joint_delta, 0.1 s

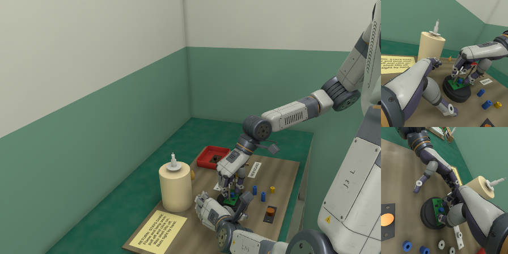R joints 18 30 -53 95 38 -45 -8, 451 -59 58, 1 2 -100, 60 80 3, 14, tips 15 27 124, 15 67 126, 6 43 71, -10 40 63, -21 39 57. L joints 16 27 -62 72 2 17 87, 456 -2 49, -1 -87 -50, -97 13 -20, 96, tips 15 24 116, 21 -118 116, 5 -119 118, -12 -119 114, -28 -115 94. Torso joints 868. Base. Camera 181 748 696, 40 -81 -43, -91 -42 -6

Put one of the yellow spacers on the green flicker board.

R503508506528498477513502t500499500i500500500m501500502r500500503l500500503 Lt500500500i500500500m500500500r500500499l500500500 B500500500
